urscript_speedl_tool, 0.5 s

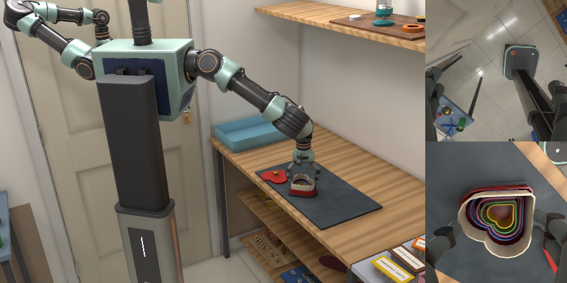R 305 963 1597, 1 100 0, -93 1 36, 85, tips 0 -51 146, 12 51 147, -12 51 147. L -491 528 1876, 0 100 0, 95 0 -32, 126, tips 0 75 145, 12 -74 147, -12 -74 147. Base. Camera 1852, -3 43 90, 100 8 0

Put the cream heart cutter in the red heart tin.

speedl(in_tool([0.001, 0.001, 0.019, 0.00, 0.00, 0.00]), a=5) # right
rq_move(85) # right
set_thumb([0.000, -0.019, 0.000]) # right
set_index([0.000, 0.014, 0.000]) # right
set_middle([0.000, 0.014, 0.000]) # right
speedl(in_tool([0.000, 0.000, 0.000, 0.00, 0.00, 0.00]), a=5) # left
rq_move(0) # left
set_thumb([0.000, 0.000, 0.000]) # left
set_index([0.000, 0.000, 0.000]) # left
set_middle([0.000, 0.000, 0.000]) # left
set_base([0.000, 0.000, 0.000])
